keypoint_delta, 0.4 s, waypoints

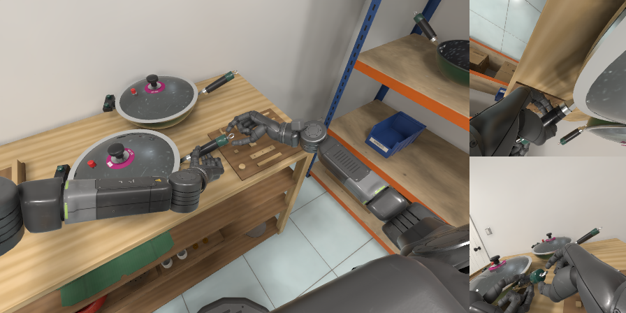R -6 479 481, -87 45 -20, -37 -34 86, 16, tips 15 25 124, 15 69 125, 7 44 74, -10 40 66, -21 39 59. L -99 526 452, -13 2 99, -46 -89 -4, 24, tips 15 -27 124, 24 -66 126, 6 -66 125, -10 -43 55, -22 -42 51. Base. Head -22 50. Camera 633, 0 77 64, 100 0 0

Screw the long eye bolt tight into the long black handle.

R499500500506522520493480483t500500500i500500500m499500500r500500500l501500499 L500500500507514501493488500t501486496i500506498m500511495r500501500l500500500 B500500500
